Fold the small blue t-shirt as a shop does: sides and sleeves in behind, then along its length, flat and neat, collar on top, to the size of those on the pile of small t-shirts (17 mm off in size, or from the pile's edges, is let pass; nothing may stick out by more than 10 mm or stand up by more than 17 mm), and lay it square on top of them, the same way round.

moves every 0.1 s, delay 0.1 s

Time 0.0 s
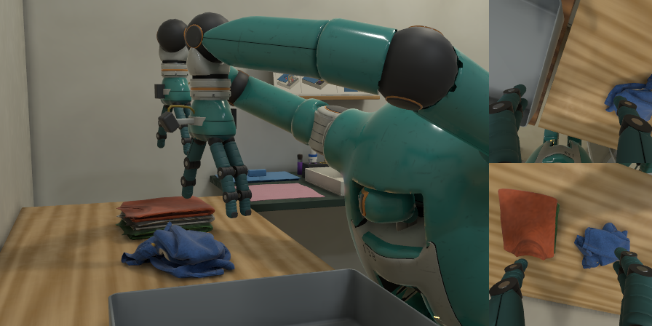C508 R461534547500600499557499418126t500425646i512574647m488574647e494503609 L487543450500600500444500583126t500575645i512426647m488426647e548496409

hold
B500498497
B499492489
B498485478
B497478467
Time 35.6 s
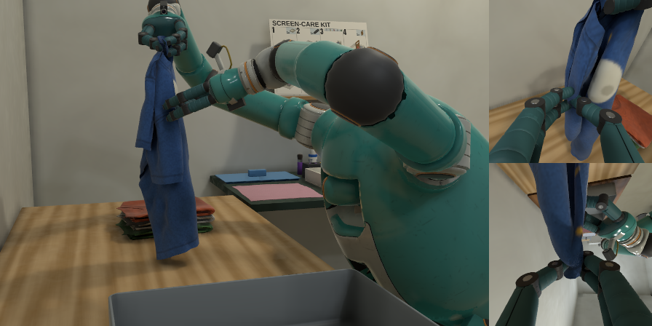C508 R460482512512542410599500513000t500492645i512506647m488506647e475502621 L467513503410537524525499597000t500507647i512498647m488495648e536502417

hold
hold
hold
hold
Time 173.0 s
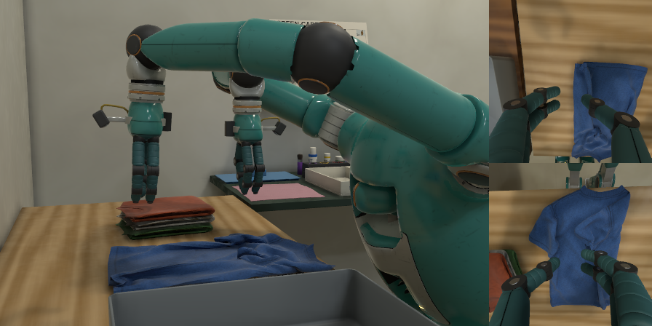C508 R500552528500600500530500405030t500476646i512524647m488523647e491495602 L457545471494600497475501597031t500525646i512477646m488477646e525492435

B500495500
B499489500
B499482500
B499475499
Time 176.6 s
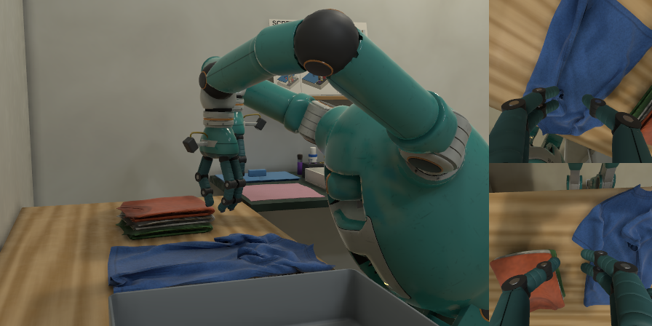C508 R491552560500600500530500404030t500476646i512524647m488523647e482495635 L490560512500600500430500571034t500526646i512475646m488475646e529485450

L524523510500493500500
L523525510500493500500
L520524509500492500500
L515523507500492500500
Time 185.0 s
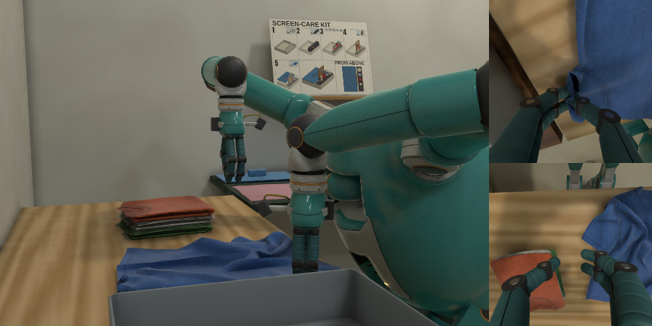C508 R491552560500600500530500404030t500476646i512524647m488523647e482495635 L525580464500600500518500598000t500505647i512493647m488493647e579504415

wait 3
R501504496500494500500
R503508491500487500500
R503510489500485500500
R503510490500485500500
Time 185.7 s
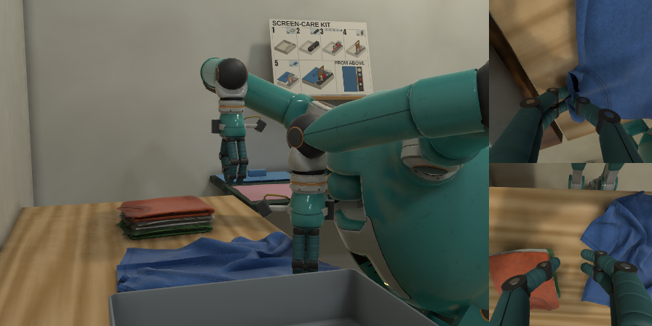C508 R492554558500600500541500409030t500476646i512524647m488523647e480496631 L525580464500600500518500598000t500505647i512493647m488493647e579504415

R503510490500485500500
R504510490500485500500
R504509490500485500500
R503510490500485500500
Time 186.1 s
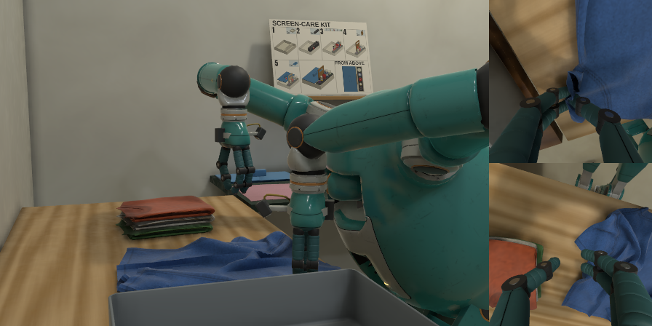C508 R493559554500600500560500420030t500476646i512524647m488523647e477499626 L525580464500600500518500598000t500505647i512493647m488493647e579504415

R503510489500485500500e495503488
R503510489500485500500e495503489
R503509490500485500500e495506488
R503510490500485500500e495506489
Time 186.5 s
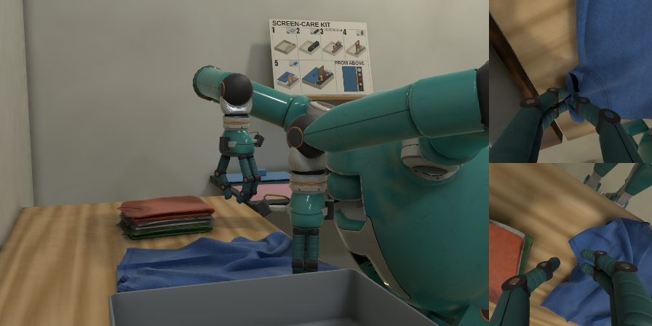C508 R494563549500600500576500436030t500476646i512524647m488523647e475501620 L525580464500600500518500598000t500505647i512493647m488493647e579504415

R503510490500485500500
R503509490500486500500
R502506494500491500500
R501501498
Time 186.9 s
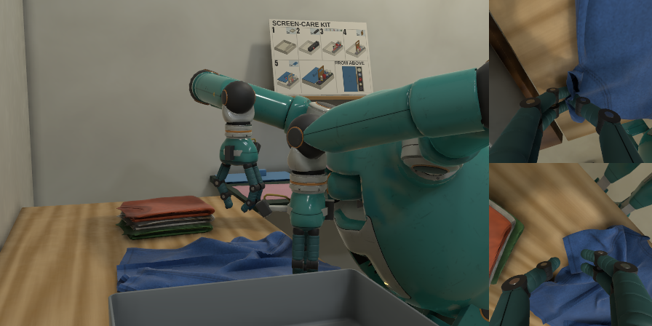C508 R495567545500600501588501453030t500476646i512524647m488523647e473503616 L525580464500600500518500598000t500505647i512493647m488493647e579504415

hold
hold
R498511499499498500500
R496522498499496500500
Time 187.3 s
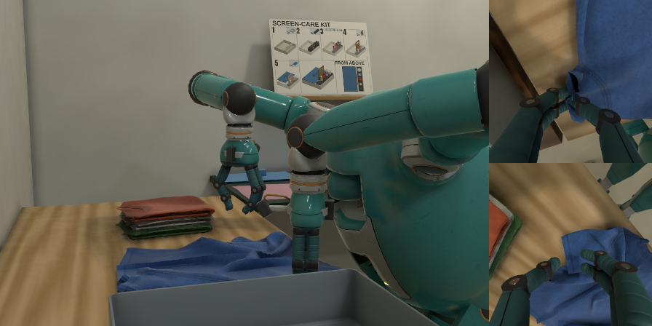C508 R495567545500600500589501454030t500476646i512524647m488523647e473504616 L525580464500600500518500598000t500505647i512493647m488493647e579504415

R495526498500495500500
R496523498500495500500
R497519498500496500500
R498516499500496500500
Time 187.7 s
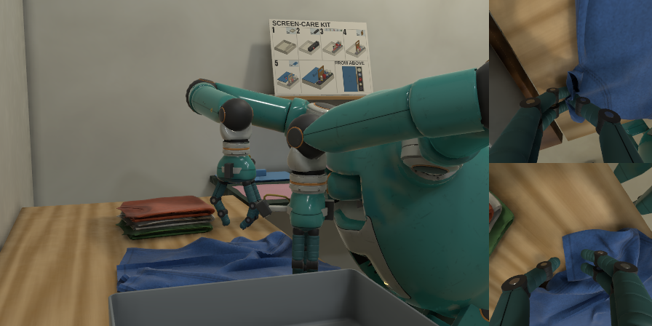C508 R494578544500600500592500461030t500476646i512524647m488523647e471511614 L525580464500600500518500598000t500505647i512493647m488493647e579504415

R499514500
R500511500e499504500
R501510500e499502499
R500508500
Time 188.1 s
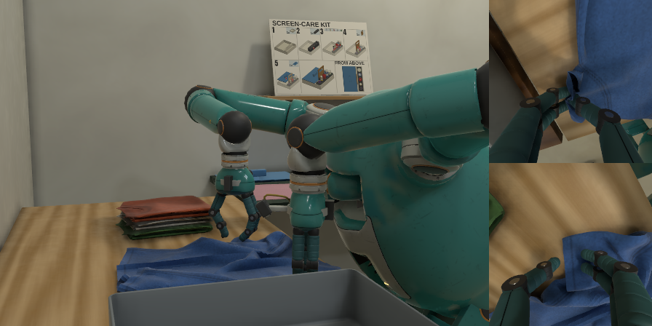C508 R493583544500600500593500463030t500476646i512524647m488523647e471513614 L525580464500600500518500598000t500505647i512493647m488493647e579504415

R500506500
R500504500
R500502500
R500501500m500501500
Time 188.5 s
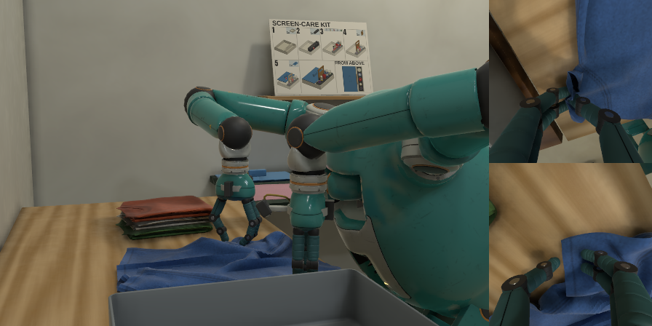C508 R493586544500600500593500463030t500476646i512524647m488523647e471514614 L525580464500600500518500598000t500505647i512493647m488493647e579504415

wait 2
Rt500506500i500495500m500495500
hold
Rt500506500i500495500m500495500
Rt500506500i500495500m500495500
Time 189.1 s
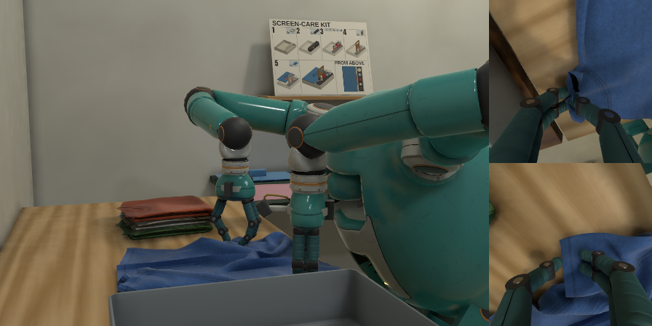C508 R493586544500600500593500463020t500481646i512519647m488519647e471514614 L525580464500600500518500598000t500505647i512493647m488493647e579504415

Rt500506500i500495500m500495500
Rt500506500i500495500m500495500
Rt500506500i500495500m500495500
Rt500506500i500495500m500495500
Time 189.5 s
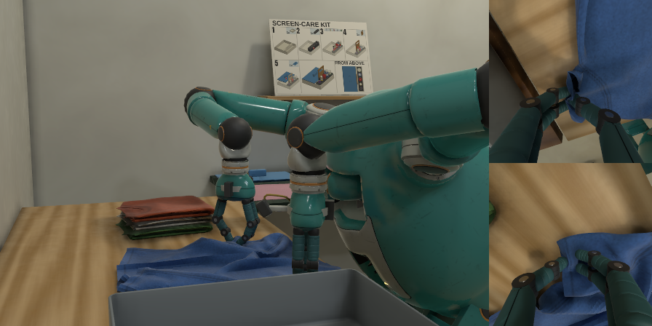C508 R493586544500600500593500463008t500489646i512514647m488514647e471514614 L525580464500600500518500598000t500505647i512493647m488493647e579504415

Rt500506500i500495500m500495500
Rt500506500i500495500m500495500
Rt500506500i500495500m500494500 Lt500481490
Ri500494500m500494500
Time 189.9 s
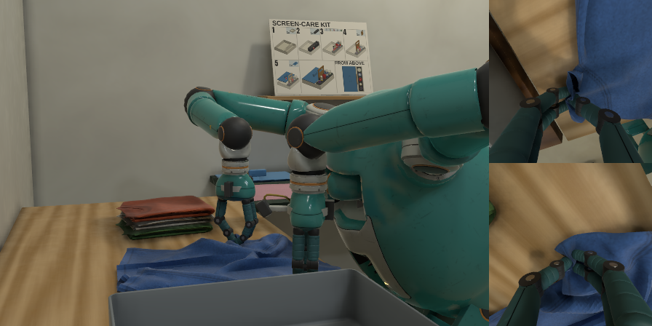C508 R493586544500600500593500463000t500494647i512509648m488509647e471514614 L525580464500600500518500598000t500505647i512493647m488493647e579504415

Rt500505499i500493499m500493499
Rt500503499i500492499m500492499
Rt500505497i500496498m500496498
Rt500512494i500491496m500492496
Rt500518491i500487494m500488494
Rt500521489i500484493m500485493
hold
Rm500485493
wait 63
R502495505500503500500 L500498500
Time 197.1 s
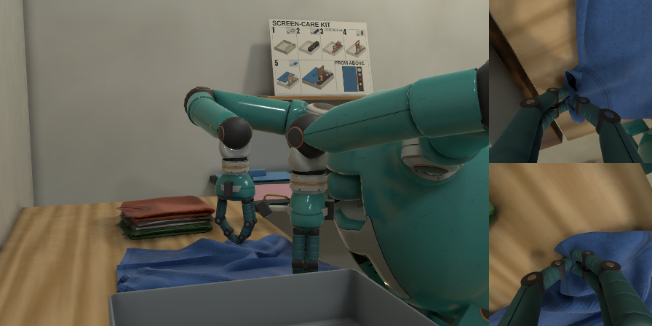C508 R493586544500600500593500463000t500495647i512507648m488506647e471514614 L525580464500600500518500598000t500505647i512493647m488493647e579504415

R504489510500507500500 L500496499
R505486511500509500500 L499496498
R505487511500510500500 L499496498
R503489510500510500500 L499497498
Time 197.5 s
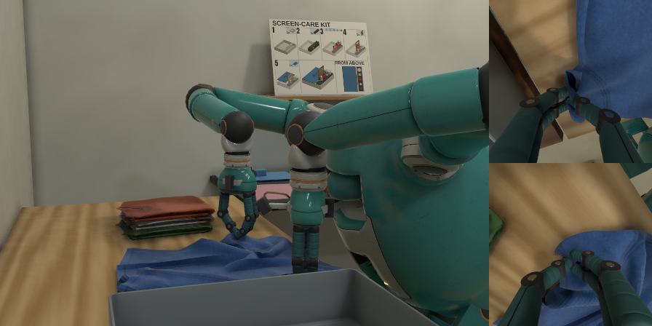C508 R495581547500600500589500454000t500495647i512507648m488506647e472511618 L525578463500600500518500598000t500505647i512493647m488493647e580504415

R502490509500509500500 L499497499
R501493508500509500500 L499498499
R501495507501509500500 L498499498
R500498506501508499500 L498500498
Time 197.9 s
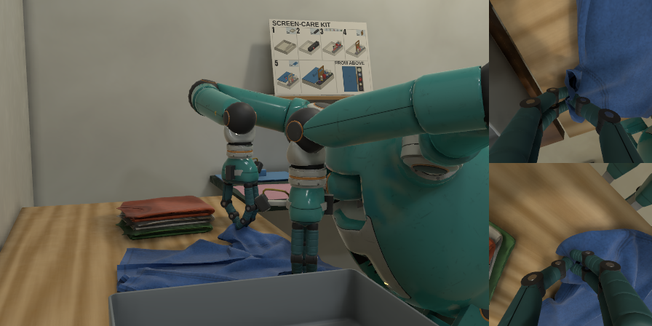C508 R496577551500600500581500442000t500495647i512507648m488506647e473508622 L525577463500600500518500598000t500505647i512493647m488493647e580503415

R499500506500507499500 L498500499
R498501506500506500500 L497500499
R498500505500506500500 L496500498
R498500504500506500500 L496501497
